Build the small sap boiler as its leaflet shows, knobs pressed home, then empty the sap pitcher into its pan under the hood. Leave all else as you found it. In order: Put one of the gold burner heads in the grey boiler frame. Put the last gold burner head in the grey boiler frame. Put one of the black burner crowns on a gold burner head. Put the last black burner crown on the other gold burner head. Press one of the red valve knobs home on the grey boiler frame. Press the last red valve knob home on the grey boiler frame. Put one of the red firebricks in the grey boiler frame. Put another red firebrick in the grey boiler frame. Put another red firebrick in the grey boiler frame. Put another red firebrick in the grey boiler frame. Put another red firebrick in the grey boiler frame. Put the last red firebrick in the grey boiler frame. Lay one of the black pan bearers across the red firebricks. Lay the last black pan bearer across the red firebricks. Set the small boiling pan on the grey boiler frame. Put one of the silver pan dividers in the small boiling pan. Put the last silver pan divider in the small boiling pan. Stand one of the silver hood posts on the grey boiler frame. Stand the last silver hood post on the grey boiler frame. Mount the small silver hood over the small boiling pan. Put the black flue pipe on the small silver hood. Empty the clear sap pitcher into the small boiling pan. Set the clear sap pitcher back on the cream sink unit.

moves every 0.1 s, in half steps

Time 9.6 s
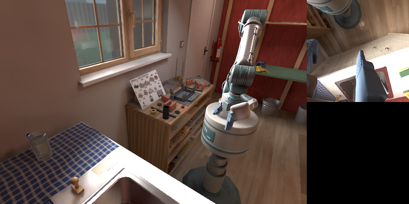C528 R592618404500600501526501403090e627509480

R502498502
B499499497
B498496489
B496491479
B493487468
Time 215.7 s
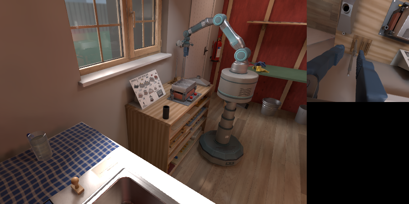C528 R597619758500600500441500419037e665514703

R502508498
hold
R504498499500500502497
hold
hold
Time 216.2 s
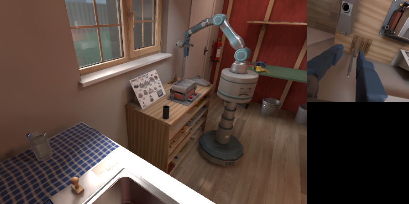C528 R598620758500600500441500419038e665515703

R500496498
hold
hold
hold
R490504503
R475512509
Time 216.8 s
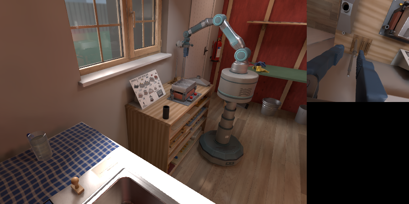C528 R596621758500600500441500419038e664516704

R477528509500498498500
R489540505
R500544500
R504546499
R504546499
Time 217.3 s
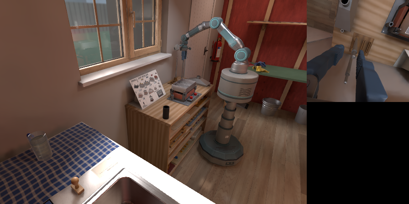C528 R593632760501600500441500419038e659522707

R504546499
R504536501
R504528503
R504514501
hold
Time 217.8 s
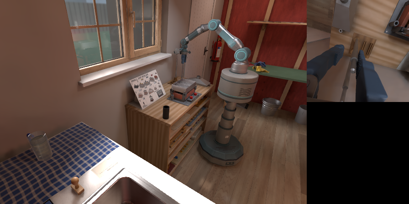C528 R593641761501600500441500419038e657526709

hold
hold
R502496498500500502462
hold
hold
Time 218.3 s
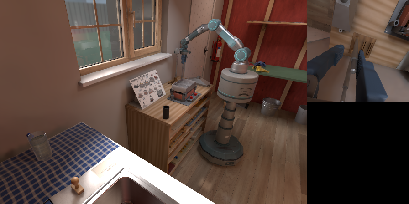C528 R593641761500600500441500419038e657526709

hold
hold
hold
R502486498
R502470498
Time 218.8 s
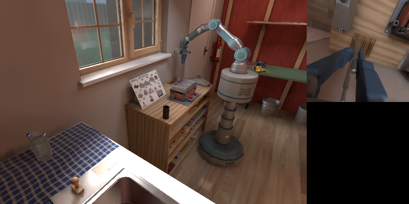C528 R593641761500600500441500419015e657526709

R503450496
R505436497500500500500
R505438497
R502450498
R502468498
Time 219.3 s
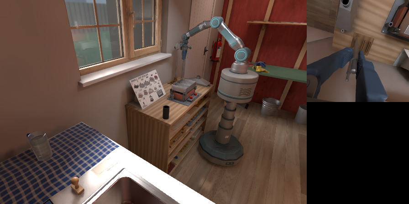C528 R593627760500600500441500419015e660520706

hold
R502494498
hold
hold
R505486478
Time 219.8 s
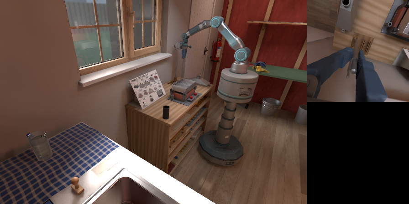C528 R593626761500600500441500419015e661520706

R508476455
R511476421
R513484393
R513488375
R514488369
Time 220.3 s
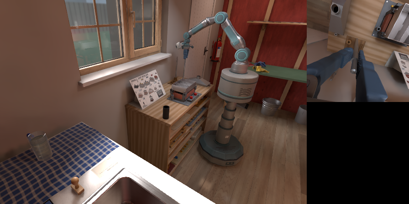C528 R595622738500600501441501419015e665509693

R514488369
R516488369
R515488377
R513494391
R508512428
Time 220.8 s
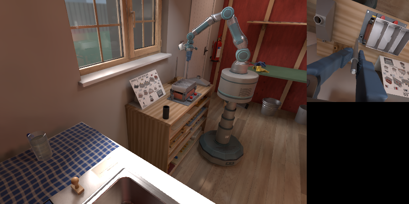C528 R599620705500600501441501419015e671500677

R505530466
R501530490
R501518496
R503506496
hold
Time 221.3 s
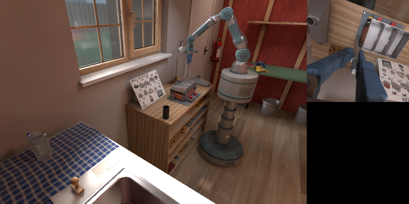C528 R599626701500600500441500419015e669502676

hold
hold
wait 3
R503500494
R503506490
R503510492
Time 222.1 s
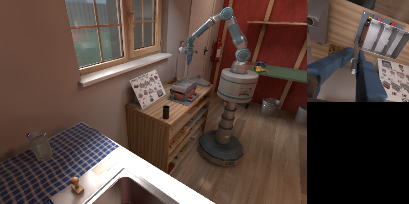C528 R599627700500600500441500419015e668502676

R503510496
R500510498
R502508498
R502504498
hold
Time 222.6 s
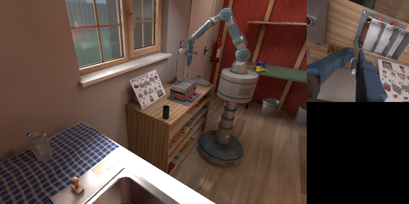C528 R599631700500600500441500419015e667503676

hold
hold
R506508497500500502500
R509524495501500504500
R506534497
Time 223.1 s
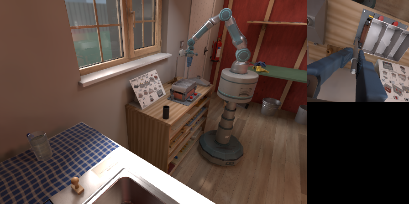C528 R600634699499600501441500419015e666503677

R505538497
R502536498
R502530498
R502514498
hold
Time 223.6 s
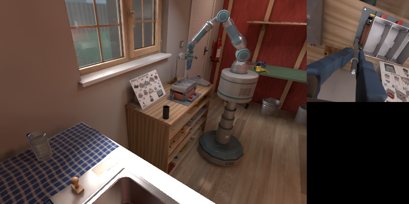C528 R599642699499600501441500419015e662507678

hold
R502504498
R502504498500500500515
hold
hold
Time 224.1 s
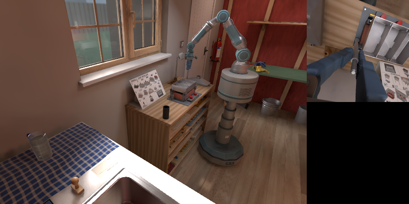C528 R599642699499600501441500419020e661507678

hold
hold
hold
hold
R501494496
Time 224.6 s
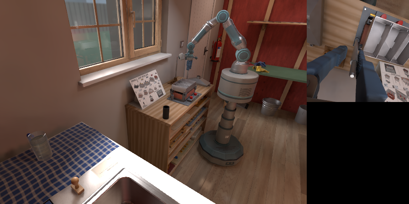C528 R599642699499600501441500419030e661507678

R499488494
R501472494
R503454496
R502424498
R501404504500498500504
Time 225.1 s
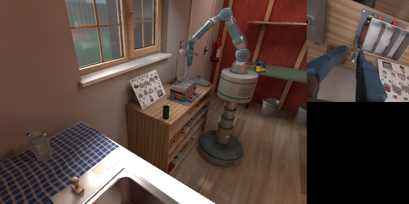C528 R599630699498600501442500419030e667503676

R495410534500486500500
R489432567500472498500
R481460598500462498500
R476480616500454498500
R475490624500452498500
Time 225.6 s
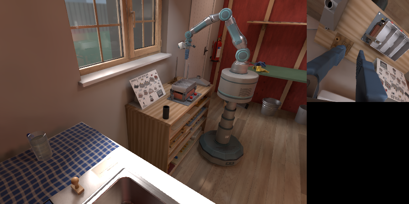C528 R594617722499600500470499405034e669503683

R475490622500452500500
R478490620502452500504
R477490622504452501503
R475490622502450500500
R476490620502452498500
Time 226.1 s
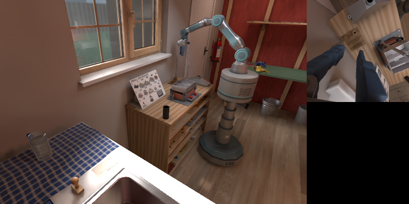C528 R587615756499600499516499401037e661517701

R479492612504456499500
R483494599504460501500
R489510563502474500500
R496528528502488500504
R499528504
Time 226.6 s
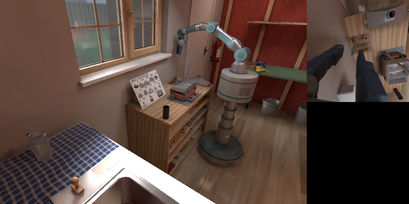C528 R583619774500600499540499408041e654533714

R500516498
R503504496502500502497
hold
R502496498500500500500
hold
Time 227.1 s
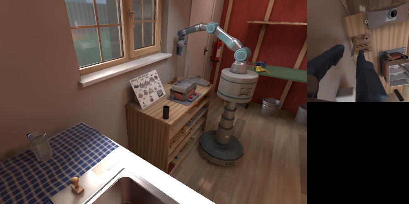C528 R583620774500600500540500408038e654533714

R502498498
hold
hold
hold
hold
R487502490
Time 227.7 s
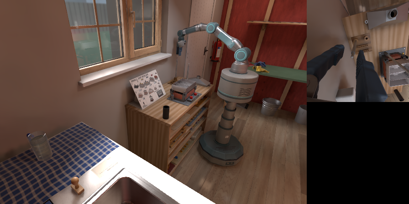C528 R583620775500600500540500408038e654534714

R474512486
R476528487
R487540492
R497544495
R502546498
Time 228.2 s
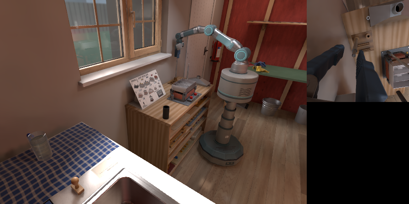C528 R577629773500600500540500408038e650540715

R502546498
R502546498
R502540500
R502528502
R502512500
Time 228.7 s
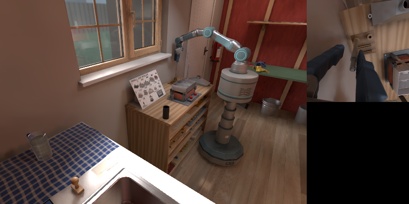C528 R577641773500600500540500408038e648545716

R502500498
hold
R502496498500500500462
hold
hold
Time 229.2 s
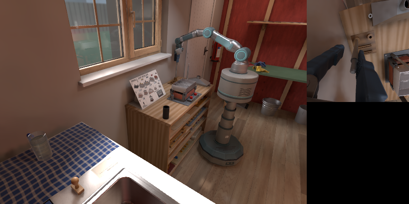C528 R577641773500600500540500408038e648545717

hold
hold
hold
R504486499
R504470499
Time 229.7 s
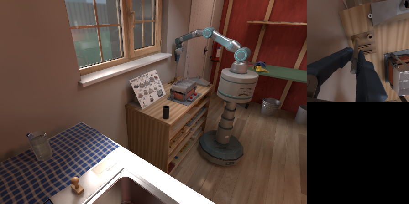C528 R577641773500600500540500408015e648545717

R505450497
R503436496
R503436496
R502450498
R504468499
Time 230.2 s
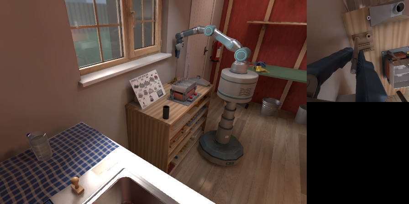C528 R577627773500600500540500408015e650540715

hold
hold
R503496496
hold
R503482496
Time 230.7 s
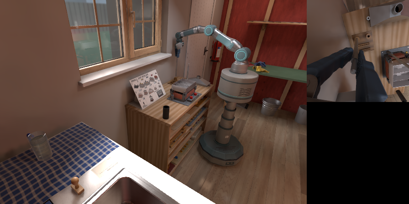C528 R577626773500600500540500408015e650540715

R503458496
R503428490
R501402478
R496394453
R491406420
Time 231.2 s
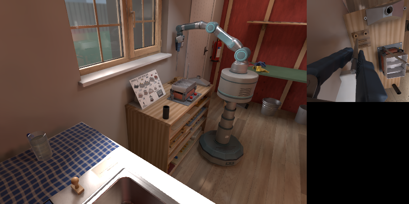C528 R576604767500600500540500408015e652532711

R485436391
R481466374
R482488368
R482494368
R482494368
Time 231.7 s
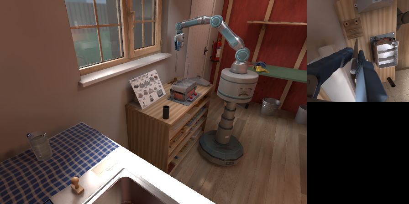C528 R570598733500600501540500408015e655517692

R482496368
R480496368
R480496366
R482496366
R482496368
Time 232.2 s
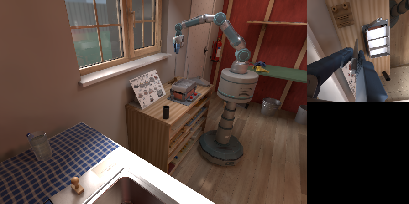C528 R564598697501600501540500408015e655512676

R482496368
R480496368
R480496366
R482496366
R482498368498500502500
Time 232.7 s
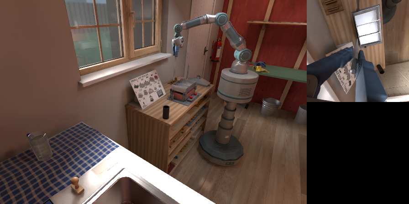C528 R558598662501600501540500408015e652512661

R481498370
R484508381
R487524403
R491544434
R495558463
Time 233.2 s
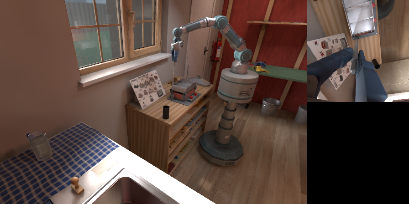C528 R554606636500600500540500408015e646518649

R500566482
R501568494
R502564500
R502556502
R504542503
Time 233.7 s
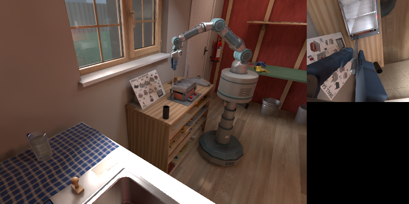C528 R553624635500600500540500408015e642523647

R504526501
R504510501
hold
hold
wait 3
R502498500
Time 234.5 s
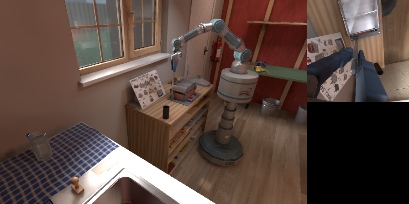C528 R553626635500600500540500408015e641524647

hold
hold
R504496501
hold
hold
R502496500
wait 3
R508500501
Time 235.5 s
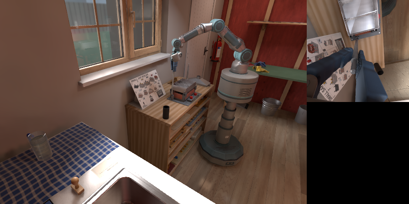C528 R553626635500600500540500408015e641524648

R512506502
R510508501
R506508501
R504510501
R502510500
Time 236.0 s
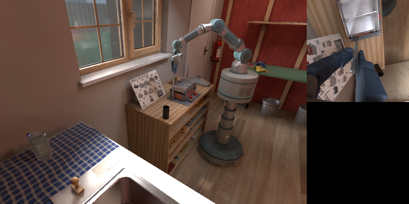C528 R555630635500600500540500408015e641524648

R502506500
hold
hold
hold
R504510499
R504524499
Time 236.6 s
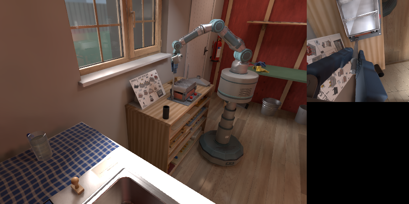C528 R555631635500600500540500408015e640525648

R502536500
R502538500
R502536500
R504528501
R504514501
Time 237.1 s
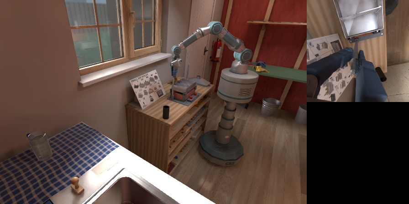C528 R555642635500600500540500408015e637529647

hold
hold
hold
R502504500500500500515
hold
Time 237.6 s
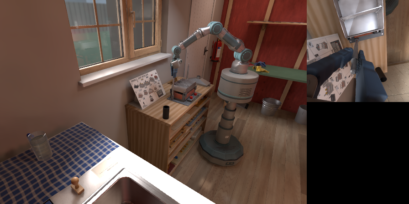C528 R555642635500600500540500408015e637529647

hold
hold
hold
hold
R505494497
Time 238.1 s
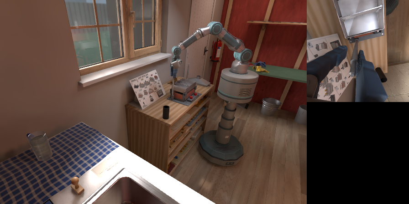C528 R555643636500600500540500408030e637529647

R505494495
R505484495
R504468499
R502442500
R502418500
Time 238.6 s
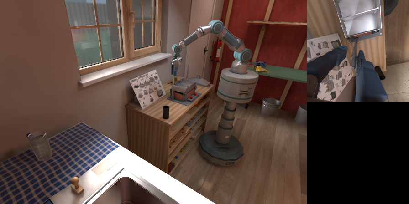C528 R555636635500600500540500408030e639526647

R507406505500506500503
R512408514500514500500
R520422529500528500511
R530440546500546500500
R539452558500558498507
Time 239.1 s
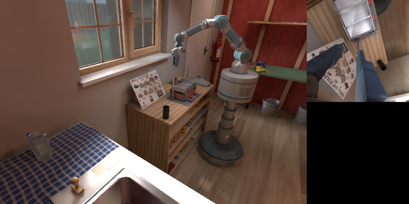C528 R559615641499600500520500402041e649515651

R542456562500562498500
R542456560500564500508
R542456560500564500500
R542458560500562500507
R540460560500560498500
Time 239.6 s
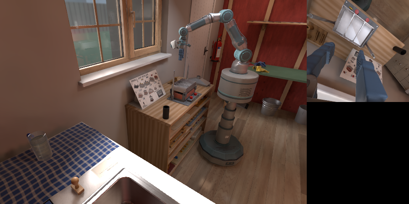C528 R570603658499600500461499408063e660505658

R532478547500548498500
R517508524502526500500
R507524507502508500500
R502520500
R502510498500500498504
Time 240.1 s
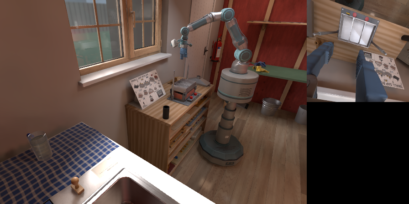C528 R574605664500600500441500420063e663504661

hold
hold
R504496499500498502497
hold
hold
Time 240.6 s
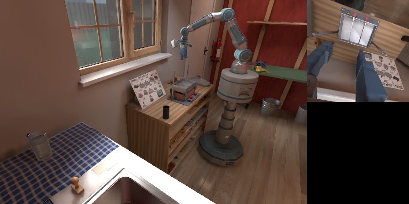C528 R574605665500600500441500419064e663504661

hold
hold
hold
hold
hold
R503498496
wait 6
R511480506502504500500
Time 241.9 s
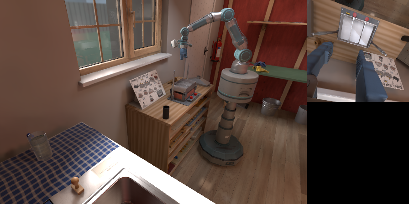C528 R574605664500600500441500419064e663504661

R524468515502510500500
R548492535500520500500
R571532556500530500500
R584556568500538500500
R589560573500540500500
